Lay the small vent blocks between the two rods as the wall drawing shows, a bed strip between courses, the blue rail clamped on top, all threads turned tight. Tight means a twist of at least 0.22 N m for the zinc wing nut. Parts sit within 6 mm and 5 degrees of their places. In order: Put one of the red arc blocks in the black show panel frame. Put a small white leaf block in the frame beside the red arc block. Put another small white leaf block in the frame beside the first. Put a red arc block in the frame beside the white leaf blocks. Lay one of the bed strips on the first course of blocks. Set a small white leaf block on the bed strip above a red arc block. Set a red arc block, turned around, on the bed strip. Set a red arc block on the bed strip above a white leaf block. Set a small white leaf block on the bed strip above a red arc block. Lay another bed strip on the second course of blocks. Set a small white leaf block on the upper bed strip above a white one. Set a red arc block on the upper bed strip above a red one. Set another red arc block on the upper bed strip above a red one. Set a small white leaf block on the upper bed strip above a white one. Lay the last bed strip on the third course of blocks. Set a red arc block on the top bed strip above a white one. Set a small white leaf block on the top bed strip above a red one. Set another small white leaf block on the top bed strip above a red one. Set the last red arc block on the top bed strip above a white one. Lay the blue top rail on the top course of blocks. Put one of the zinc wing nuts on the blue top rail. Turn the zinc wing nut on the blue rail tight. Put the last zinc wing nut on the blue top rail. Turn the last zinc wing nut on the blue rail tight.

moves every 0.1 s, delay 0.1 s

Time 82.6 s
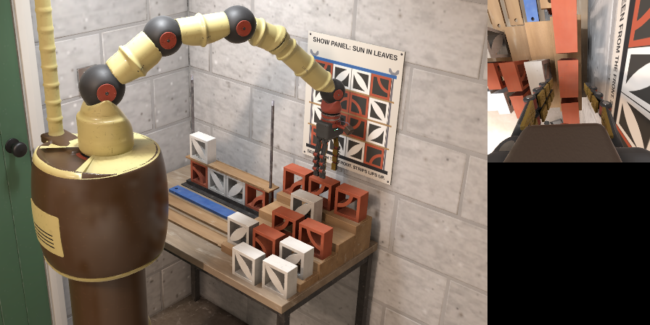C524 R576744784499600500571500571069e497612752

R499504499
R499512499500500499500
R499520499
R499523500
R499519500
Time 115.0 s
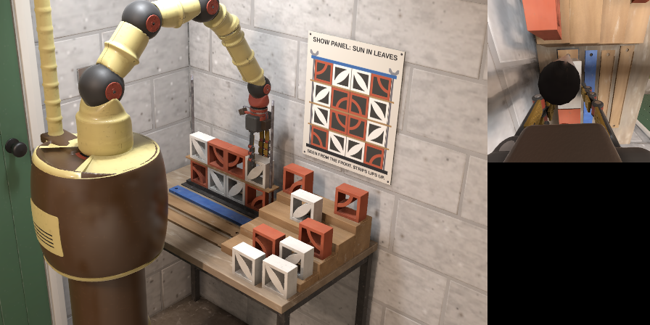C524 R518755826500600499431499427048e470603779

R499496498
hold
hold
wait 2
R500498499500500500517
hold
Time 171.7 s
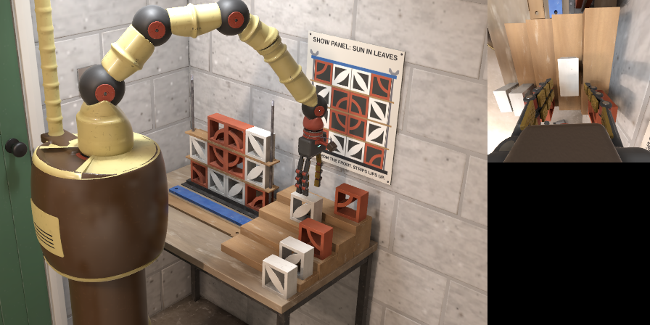C524 R560751766500600500568500573069e492604743

hold
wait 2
R498498502
R497498502
hold
hold
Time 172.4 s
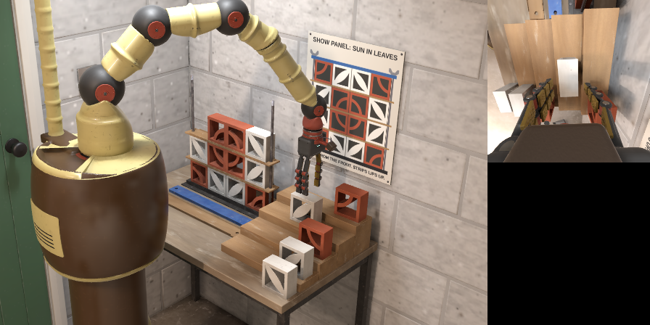C524 R560751767500600500568500573069e492604744

hold
R499506500
R499513500
R498521500
R499522500500499500500
R498520500
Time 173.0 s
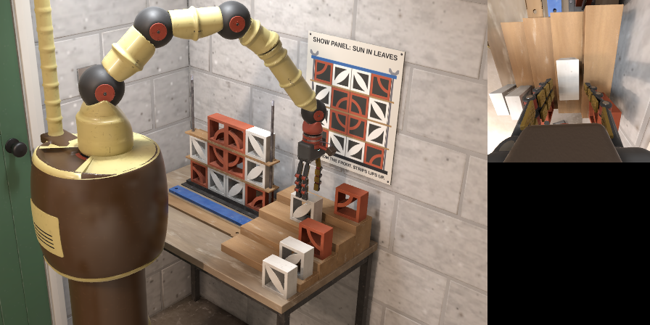C524 R560758767499600500568500573069e495611744

R499513500
hold
R498500500
hold
R498498500500500500469
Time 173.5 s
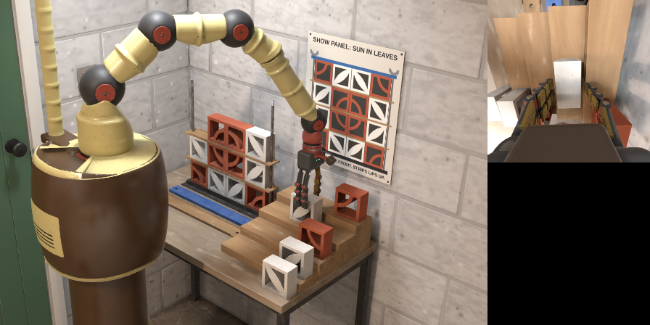C524 R560764767499600500568500574069e495613745

R499498500
hold
hold
hold
hold
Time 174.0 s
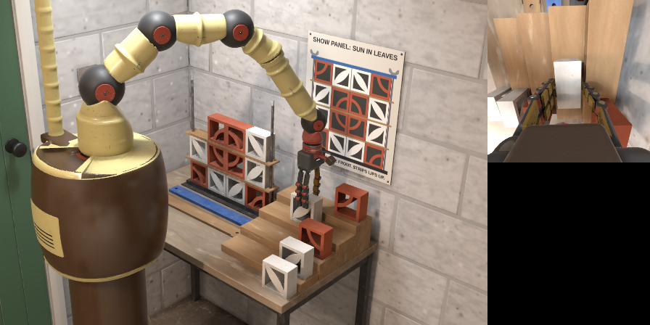C524 R560764767499600500568500574051e496614745

hold
hold
hold
hold
R498497500
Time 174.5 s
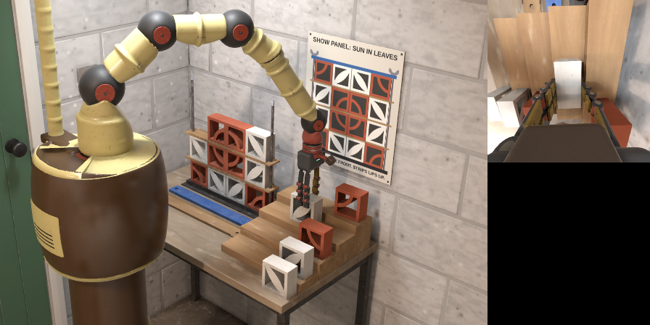C524 R560764767499600500568500574049e496614745

R499492500
R498484501
R494473504
R487465508
R476459514
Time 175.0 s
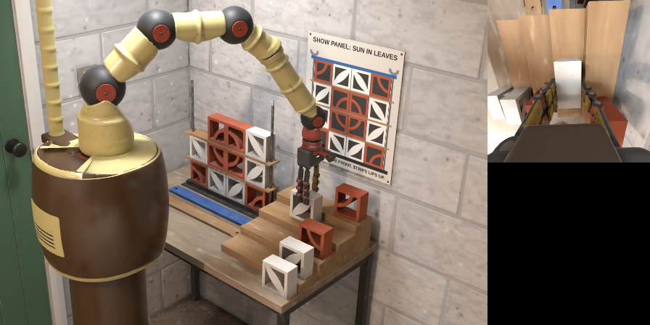C524 R558758768500600500568500574048e492606745

R469459519
R464462522
R462466524
R461467526
R460468526500499501500
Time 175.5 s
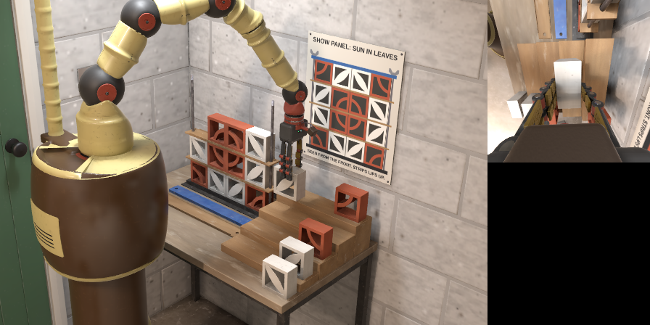C524 R542739778500600500568500574048e477588750

R460470527
R460470528
R461470530
R462470531
R464471532
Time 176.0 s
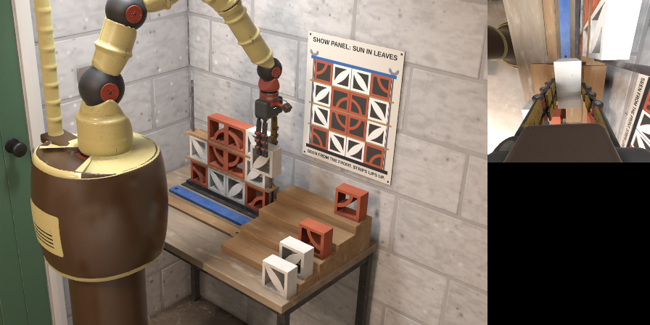C524 R521725793500600500567500574048e462575755

R465471533
R465471534501501501500
R466471535
R466472535
R468472536
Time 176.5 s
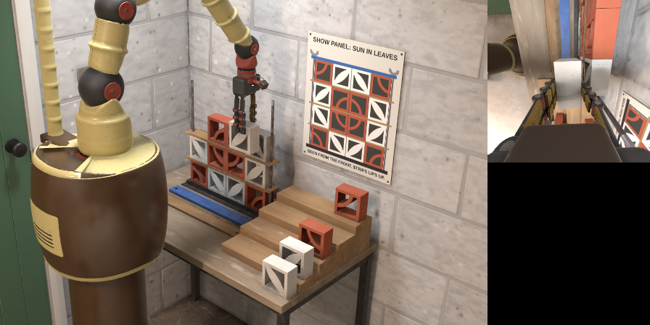C524 R503712811500600500568500574048e448568759

R468473537
R469474538500501500500
R471476540
R473477543
R475480544501500501500
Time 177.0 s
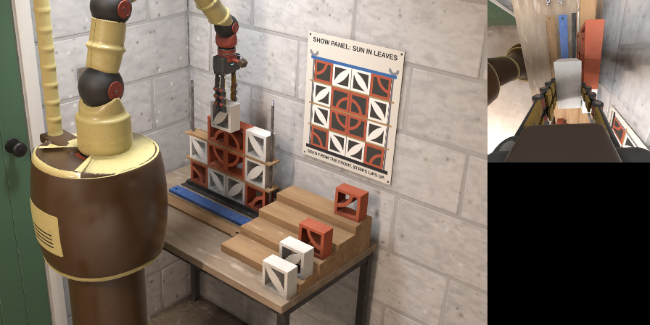C524 R487700832501600499568500573048e438565766

R477482546
R478484547
R479486548
R479491546502501500500
R481496543
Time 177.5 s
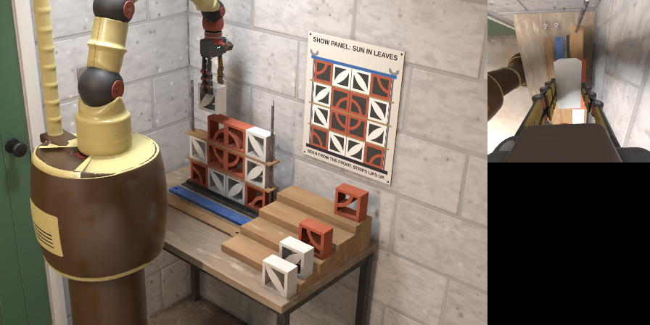C524 R476693858500600499569501573048e434570778

R485503534
R489509526
R494512513
R498510504
R500504499
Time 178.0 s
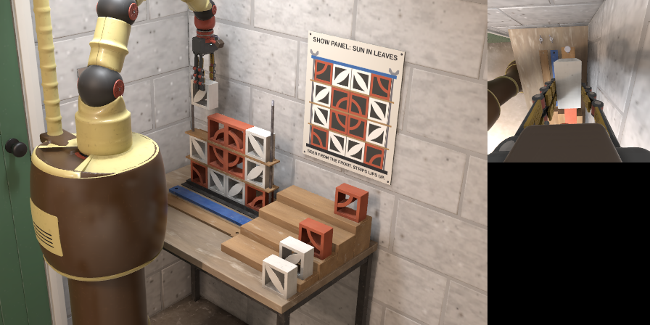C524 R469699873500600500569500572048e433577787

hold
hold
hold
hold
hold
